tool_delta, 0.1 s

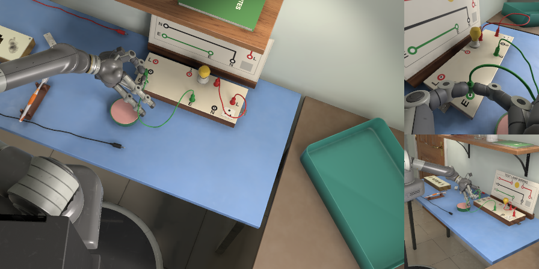R -42 1330 816, 85 50 15, 17 1 -99, 6, tips 0 -18 157, 30 126 156, 0 12 160, -30 126 156. Base. Camera 1410, 10 90 42, 99 -11 0

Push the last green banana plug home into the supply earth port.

R493501504500501500494t500513492i500501500m500478485r500502497 B500500500
